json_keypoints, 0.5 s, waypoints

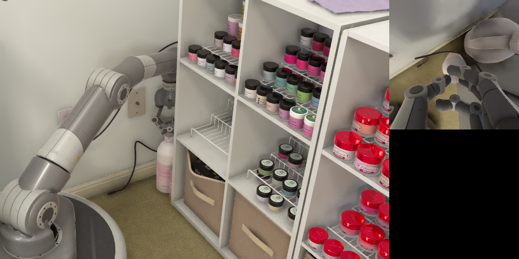R 522 570 272, 1 0 -100, 98 -20 0, 17, tips 0 -19 176, 30 -6 165, 0 21 178, -30 -23 136. Camera 202 -1035 1247, 22 83 -51, 97 -22 6
{"arm": {"points": [521.2, 569.4, 391.9, 503.7, 573.3, 271.8, 540.0, 566.1, 272.0], "thumb": [0.0, -19.2, 176.2], "index": [30.3, -6.1, 165.1], "middle": [0.0, 21.1, 178.0], "ring": [-30.3, -22.8, 136.4]}}

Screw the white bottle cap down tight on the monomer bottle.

{"arm": {"points": [520.1, 568.5, 378.3, 501.6, 568.1, 258.3, 538.6, 568.2, 258.3], "thumb": [0.0, -19.1, 176.2], "index": [30.3, -5.5, 165.7], "middle": [0.0, 20.7, 177.8], "ring": [-30.3, -23.0, 137.2]}}
